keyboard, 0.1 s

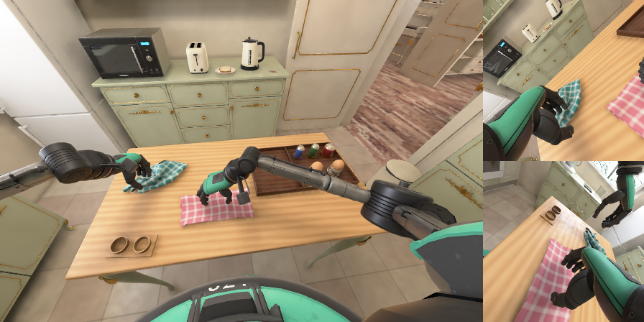R -82 508 276, 0 100 0, -100 0 -2, 61, tips 15 11 124, 21 86 125, 4 87 125, -13 84 122, -28 85 109. L -318 429 310, 1 100 -1, -2 -1 -100, 34, tips 15 -22 125, 21 -72 126, 4 -71 126, -13 -73 122, -28 -74 109. Base. Head -8 46. Camera 565, 0 74 68, 100 0 0

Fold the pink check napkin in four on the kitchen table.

R> d4 r1 s1 e4 x16 thumb 0 6 0 index 0 -5 0 middle 0 -3 0 L> d19 f4 s11 q1 x1
